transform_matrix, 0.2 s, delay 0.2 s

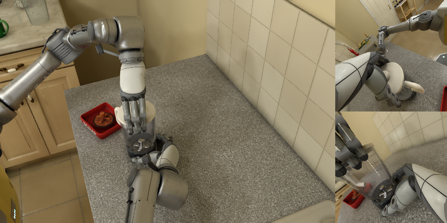R 558 -82 25, -38 82 -42, 91 42 0, 90, tips 10 -3 134, 24 104 136, 5 102 134, -11 46 60. L 540 -54 149, 2 -2 -100, 32 95 -1, 104, tips 9 6 133, 25 -119 130, 4 -115 134, -11 -113 131. Base. Camera 380 -735 768, 27 70 -67, 91 -40 -5
right matrix: -0.181 0.908 -0.378 0.558 0.384 0.419 0.823 -0.082 0.906 0.004 -0.424 0.025; gripper: 0.090; thumb: 0.010 -0.003 0.134; index: 0.024 0.104 0.136; middle: 0.005 0.102 0.134; ring: -0.011 0.046 0.060
left matrix: -0.949 0.315 0.018 0.540 0.315 0.949 -0.019 -0.054 -0.023 -0.012 -1.000 0.149; gripper: 0.104; thumb: 0.009 0.006 0.133; index: 0.025 -0.119 0.130; middle: 0.004 -0.115 0.134; ring: -0.011 -0.113 0.131
base: 0.000 0.000 0.000

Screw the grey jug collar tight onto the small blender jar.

right matrix: -0.183 0.907 -0.380 0.586 0.383 0.422 0.822 -0.144 0.906 0.005 -0.424 0.033; gripper: 0.104; thumb: 0.009 -0.010 0.133; index: 0.025 0.113 0.135; middle: 0.006 0.114 0.135; ring: -0.011 0.043 0.070
left matrix: -0.987 0.158 0.025 0.539 0.158 0.987 -0.016 -0.056 -0.027 -0.012 -1.000 0.206; thumb: 0.007 0.025 0.126; index: 0.025 -0.134 0.120; middle: 0.006 -0.131 0.123; ring: -0.011 -0.129 0.120
